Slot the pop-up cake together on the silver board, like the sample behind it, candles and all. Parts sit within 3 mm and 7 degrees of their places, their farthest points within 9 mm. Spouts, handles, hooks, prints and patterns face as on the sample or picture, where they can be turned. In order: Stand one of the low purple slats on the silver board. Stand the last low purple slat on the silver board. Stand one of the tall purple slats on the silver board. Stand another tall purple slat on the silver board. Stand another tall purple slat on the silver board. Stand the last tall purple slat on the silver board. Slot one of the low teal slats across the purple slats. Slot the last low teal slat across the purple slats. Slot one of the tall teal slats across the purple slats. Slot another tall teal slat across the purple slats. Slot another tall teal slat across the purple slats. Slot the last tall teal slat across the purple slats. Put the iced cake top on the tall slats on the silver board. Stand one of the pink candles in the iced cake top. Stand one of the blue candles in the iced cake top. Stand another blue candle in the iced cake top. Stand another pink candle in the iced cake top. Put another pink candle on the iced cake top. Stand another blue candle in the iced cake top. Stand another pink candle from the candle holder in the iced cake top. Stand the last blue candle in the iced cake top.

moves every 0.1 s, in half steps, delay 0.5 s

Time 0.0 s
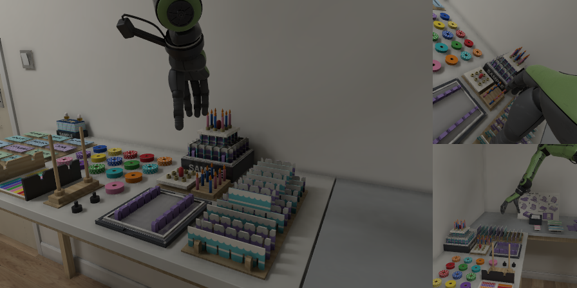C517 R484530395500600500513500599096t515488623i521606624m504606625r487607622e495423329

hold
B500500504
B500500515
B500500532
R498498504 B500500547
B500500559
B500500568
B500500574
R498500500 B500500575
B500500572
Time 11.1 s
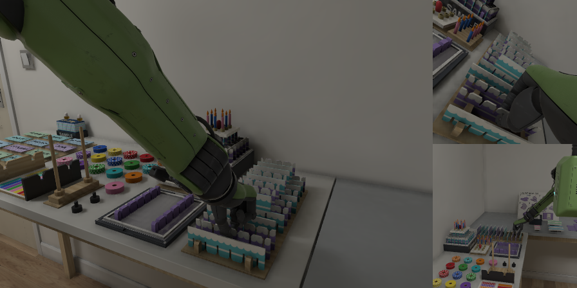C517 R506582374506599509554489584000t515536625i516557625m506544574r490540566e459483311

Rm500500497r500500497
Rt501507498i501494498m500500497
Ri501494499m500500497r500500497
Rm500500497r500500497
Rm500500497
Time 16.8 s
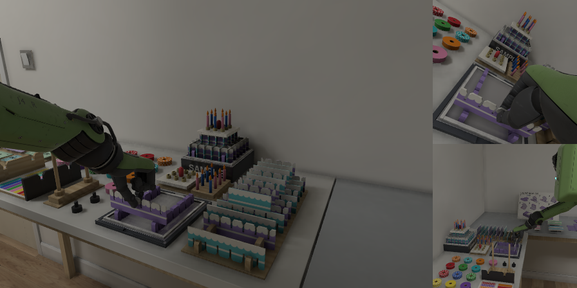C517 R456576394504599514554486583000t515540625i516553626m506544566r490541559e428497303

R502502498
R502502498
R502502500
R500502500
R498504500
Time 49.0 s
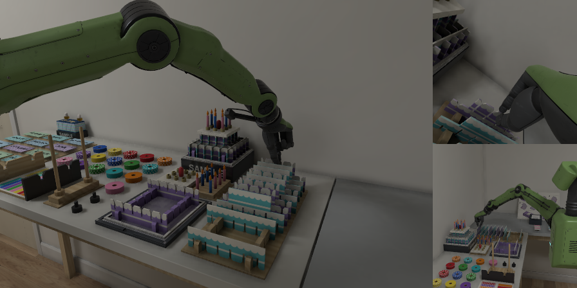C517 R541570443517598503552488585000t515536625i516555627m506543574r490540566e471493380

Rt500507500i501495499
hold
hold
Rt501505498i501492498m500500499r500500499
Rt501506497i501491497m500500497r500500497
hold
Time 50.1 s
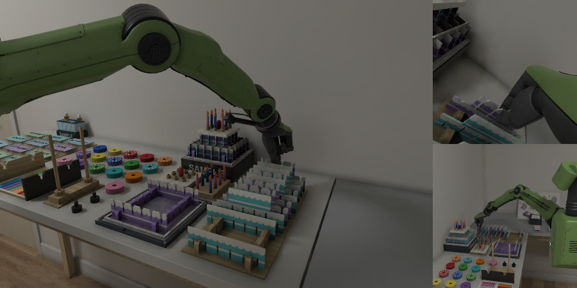C517 R541572443518598502553488584000t515538625i517552626m506544572r490540564e471494381

R498460500e500458500
R496454499r499501499e500454498
R498444500e501450496
R498444500e501450496
R500446500e500452498
R498448500e500452498
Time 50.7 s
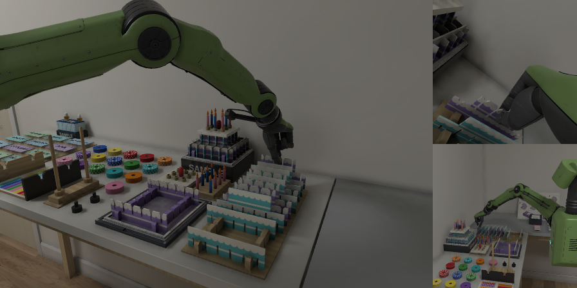C517 R542569443518598502553488584000t515538625i517551625m506544567r490541560e471491381

R498450500e500454498
R498452500e500454500
R498454500e500454500
R498450500e500454500
R498450500e500452498
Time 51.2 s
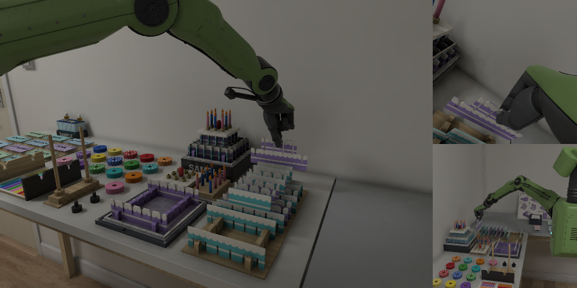C517 R542556443518598503552488584000t515538625i517551625m506544567r490542559e471478380

R498452500e500454500
R498452500e500454500
R498452500e500454500
R498450500e500454498
R498452500e500454498
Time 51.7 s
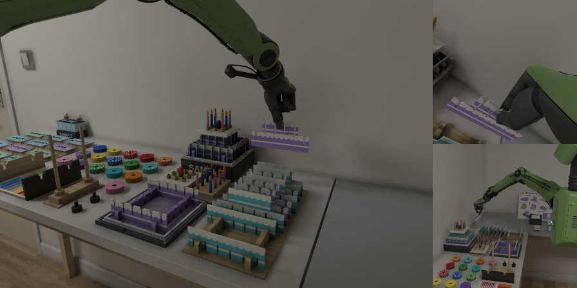C517 R542543443518598503552488584000t515538625i517551625m506544567r490542559e471466380

R498452500e500454500
R498454500e500454500
R498458500e500456500
R498466500e499458504
R498476500e500470502
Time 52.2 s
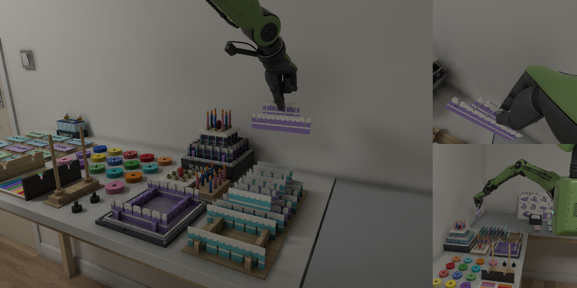C517 R542530443518598503552488584000t515538625i517551625m506544567r490542559e471453380

R500486500
hold
hold
Rt502508498i501495499
hold
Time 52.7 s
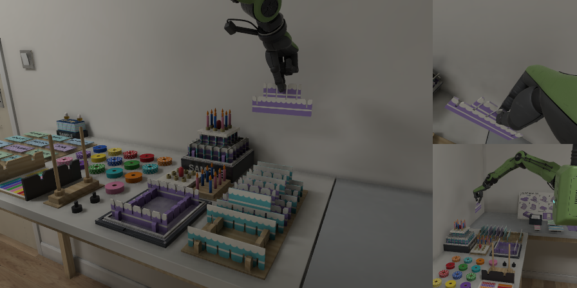C517 R541519443518598502553488584000t515538625i517551625m506544567r489542559e471441381

hold
R488510496
R473528490502498502500
R456550484
R442568480
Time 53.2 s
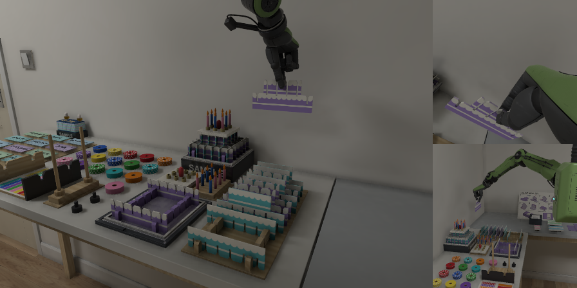C517 R542518443518598502553488584000t515538625i517551626m506544567r489542559e471439381

R430576479500502502500
R422576476
R418568475
R413562473500500502500
R409554470
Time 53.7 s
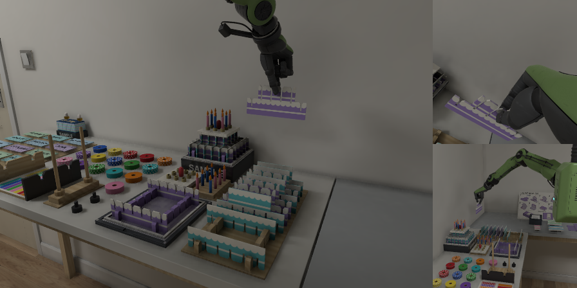C517 R537523441517598503552488585000t515539625i517552626m506544567r489542559e472439378

R403548467499502504500
R401538467
R399530467
R398522465
R396514462500500502500
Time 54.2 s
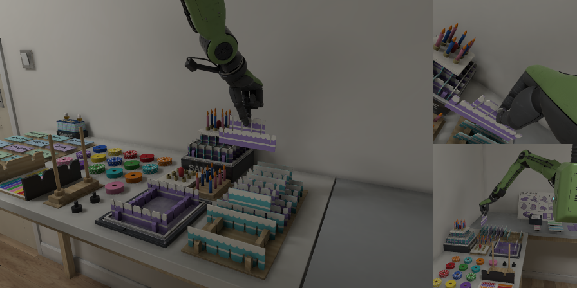C517 R517542435516599503553489584000t515539625i517552626m506544567r489542559e473441372

R404506465499502504500
R415500469
R431496473
R446494479
R465496487
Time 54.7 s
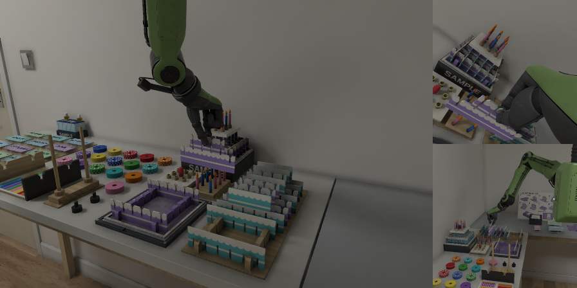C517 R491551426515599503554490583000t515539625i517552626m506544567r489542559e475443366

R485498494
hold
hold
R500502500
R500512500e499510504
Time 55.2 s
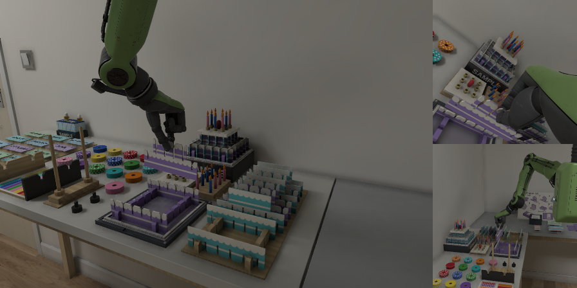C517 R470551418513599503555490583000t515539625i517552626m506544567r489542559e476445362

R500526502e499526504
R500544502e499538510
R500556500e498542518
R498558500e497546520
R498554500e498544514
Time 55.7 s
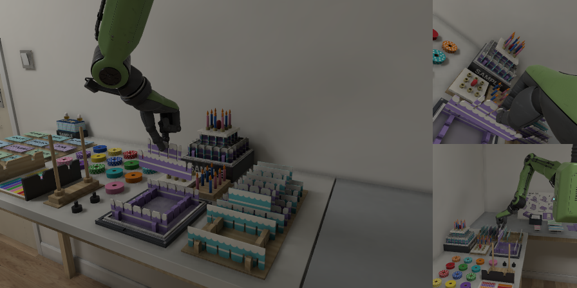C517 R468551417513599502555491583000t515539625i517552626m506544567r489542559e476446362

R498550500e499546504
R500540500e502548486
R500524500e503538476
hold
hold
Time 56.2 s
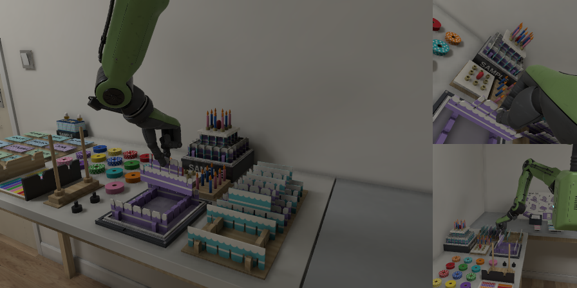C517 R469562417513599501555492583000t515539625i517552626m506544567r489542559e475455364

hold
hold
hold
R502500498
R504500497
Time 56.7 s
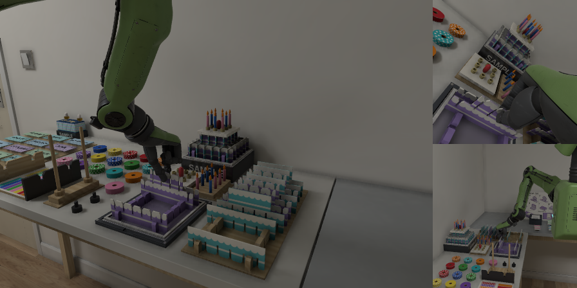C517 R469571417513599502555491583000t515539625i517552626m506544567r489542559e476465362

hold
R502502500
R500504502
R498504502498500500500
R496506503498500502500
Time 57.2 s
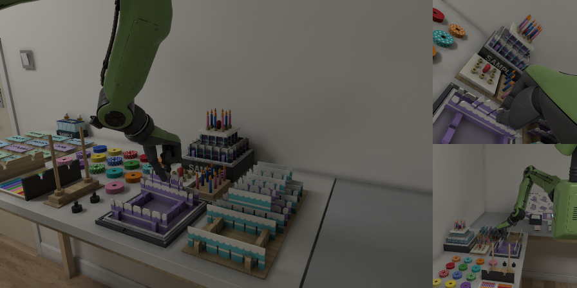C517 R469570417513599502555491583000t515539625i517552626m506544567r489542559e476465362

R494506503
R496504501
hold
hold
R500500500500500500500t500503499i500497499
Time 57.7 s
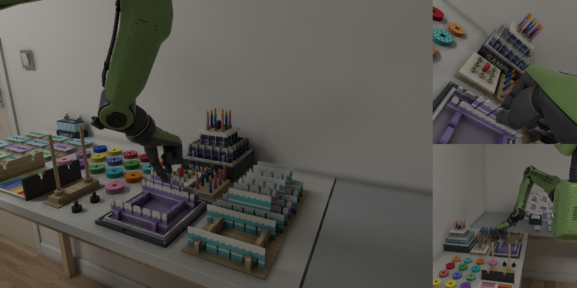C517 R469571417513599502555491583000t515539625i517552626m506544567r489542559e476465362

Rt500499500i500499500
Rt500498500i500501500
Rt500498500i500503500
Rt501497500i500504500
Ri500504500
Rt500499500i499503500m500500502r500499503
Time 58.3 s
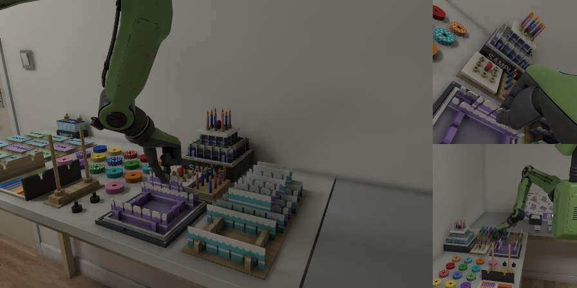C517 R468572417512599501555493583000t515539625i517552626m506544567r489542559e475464365

Rm500501504r500499505
Rt499501500m500501504
Rm500501503r500500503
R500486500502500496500m500500502
R500464500509500491500m500500502r500499502
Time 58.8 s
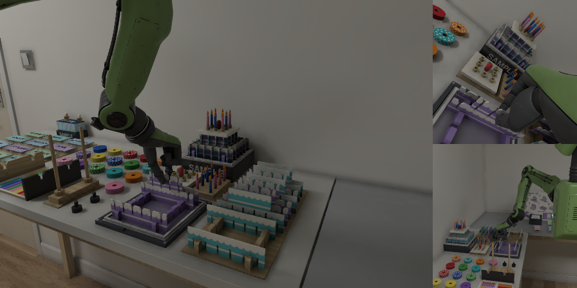C517 R468572418512599501555493583000t516535625i517556626m506544567r489542559e475464365

R520460505513500490500
R555476515509498491500m500500501
R586496523505496493500m500499501
R597502529502496496500
R600500525
